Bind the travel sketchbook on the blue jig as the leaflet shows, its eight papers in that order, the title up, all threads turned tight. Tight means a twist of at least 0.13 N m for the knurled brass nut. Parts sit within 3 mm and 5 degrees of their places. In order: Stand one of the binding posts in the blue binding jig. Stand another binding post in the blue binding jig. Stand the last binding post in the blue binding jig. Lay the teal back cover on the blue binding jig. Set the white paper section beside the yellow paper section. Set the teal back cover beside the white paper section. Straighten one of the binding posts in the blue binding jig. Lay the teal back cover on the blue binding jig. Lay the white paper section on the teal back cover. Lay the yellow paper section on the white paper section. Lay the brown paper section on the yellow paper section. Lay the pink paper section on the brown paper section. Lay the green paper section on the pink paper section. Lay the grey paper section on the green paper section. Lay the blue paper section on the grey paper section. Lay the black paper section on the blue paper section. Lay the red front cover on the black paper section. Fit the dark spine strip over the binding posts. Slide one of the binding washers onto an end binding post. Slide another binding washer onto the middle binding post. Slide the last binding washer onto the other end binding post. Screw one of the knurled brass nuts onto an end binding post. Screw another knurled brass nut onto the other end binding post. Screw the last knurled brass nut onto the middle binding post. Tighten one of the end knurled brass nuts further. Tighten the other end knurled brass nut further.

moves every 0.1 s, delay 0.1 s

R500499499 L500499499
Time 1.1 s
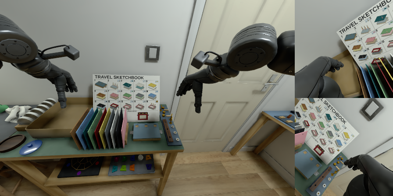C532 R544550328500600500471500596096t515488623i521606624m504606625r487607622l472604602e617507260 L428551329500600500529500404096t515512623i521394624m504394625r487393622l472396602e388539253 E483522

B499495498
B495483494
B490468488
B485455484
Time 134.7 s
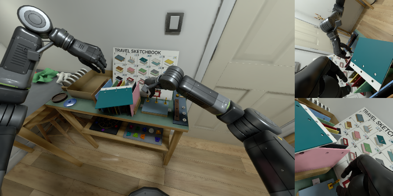C543 R504589354490598517450481585010t515529624i516564625m507544575r490540566l479539560e587571290 L447553353509591541402500521001t515465625i516442626m507456574r490459566l478461560e396555287 E504533

R506492493
hold
hold
hold
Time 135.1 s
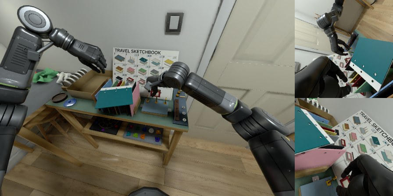C543 R506585352490598517450481585010t515529624i516564625m507544575r490540566l479539560e590569289 L447553353509591541402500521001t515465625i516442626m507456574r490459566l478461560e396555287 E504533

hold
Rt500496501i499506502m499500504r500499501
Rt500483503i500516503m499501519r500497512l500499504
Rt500469501i503532501m497522541r499508537l501500525
Rt500466498i505531499m497555545r495540553l497523545
Rt500474496i505523497m499553530r498565541l491556540
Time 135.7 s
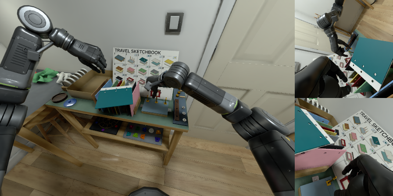C543 R506585352491598516450481585035t515514627i516582628m505546596r490537581l480537567e589569289 L447553353509591541402500521001t515465625i516442626m507456574r490459566l478461560e396555287 E504533

Ri503511497m500537509r499558517l492559519
Rm501518499r501527501l496542497
Rm500510499r500511498l501516494
R501499498500499500500t500502501i500494501m500497500r500499499l501489503
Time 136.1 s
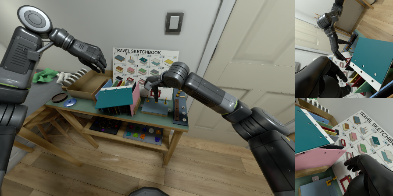C543 R506585352491598516450481585096t515489623i521605624m504601626r488602622l471597606e589569289 L447553353509591541402500521001t515465625i516442626m507456574r490459566l478461560e396555287 E504533

R501497493501496496500t500508501i500488501m500487500r500493499l501482505
R501495488502491491500t500511501i500485501m500488500r500488500l500496502
R500493483503488487500t500513501i501488500m500489500r500488500l500501501
R500493480502486486500i501489500m500488500r500487500l500497500
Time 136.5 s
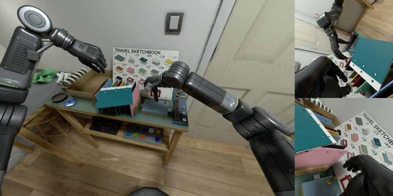C543 R506585350495598517445483582085t515494624i520593626m504594625r488596621l472587609e590568289 L447553353509591541402500521001t515465625i516442626m507456574r490459566l478461560e396555287 E504533

R501493478502485485500i500489500m500488500r500488500l500487501
R501494478502485485500t500503498i500488500m500488500r500488500l500487500
R501494479503485485500t500507499i500488500m500488500r500488500l500489500
R500494479503486485500t500510500i500488500m500488500r500488500l500488500
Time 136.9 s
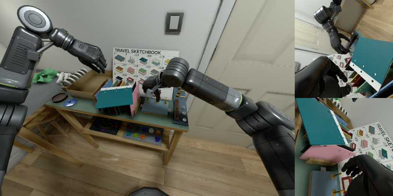C543 R507583342510597521428493569061t515504625i521579626m504580625r488581622l472579609e590563290 L447553353509591541402500521001t515465625i516442626m507456574r490459566l478461560e396555287 E504533

R501494479503485484500t500511500i500487500m500488500r500488500l500488500e497481503
R500493478503485484500t500512500i500489500m500488500r500488500l500495500
R501494478503485484500t500511500i500494500m500495500r500495500l500495500
R501494478502486485500t500512500i500497500m500496500r500495500
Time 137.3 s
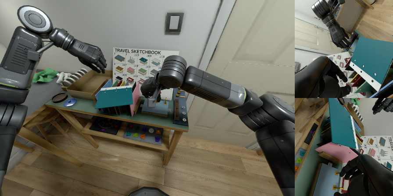C543 R507581335525593528416506554033t515517625i521564626m504565626r488566622l472566609e589556291 L447553353509591541402500521001t515465625i516442626m507456574r490459566l478461560e396555287 E504533

R501494479502486485500t500512500
R501494479502486485500t500503499i500497499m500497499
R501494478503485485500t501508498i500495498m500497499
R502495478503485485500t500504500i500500499m500499500
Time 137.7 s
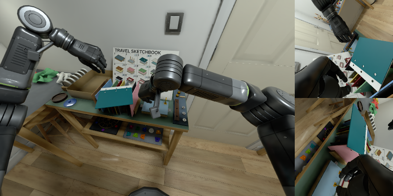C543 R508578328537585537410523537016t515529624i521560626m504561625r488561622l472563609e587550292 L447553353509591541402500521001t515465625i516442626m507456574r490459566l478461560e396555287 E504533

R501495479503485485500t500507499i500498500m500499500
R502496480502485484500t501511497i499496499m500498499
R501497482502486484500t500499500i500502501m500501500
R501498484502486484500
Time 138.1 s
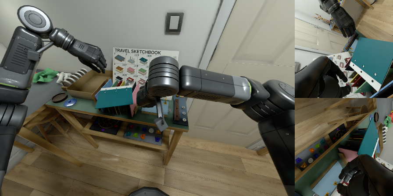C543 R509577321545575549411540521006t515537623i521557624m504559625r488561622l472563609e584545293 L447553353509591541402500521001t515465625i516442626m507456574r490459566l478461560e396555287 E504533

R500501487501486484500t499494502
R500503490501486484500
R499505492500486484500
R499505493500486484500
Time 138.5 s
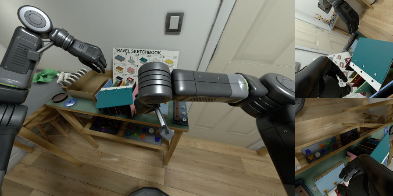C543 R509577316549564559419558505012t515533624i521560625m504560625r488561622l472563609e580541294 L447553354509591541402500521001t515465625i516442626m507456574r490459566l478461560e396555287 E504533

R499506495500486484500
R499507495500486484500e486484500
R499507495500487483500e486478499
R499506495501487483500e485480499
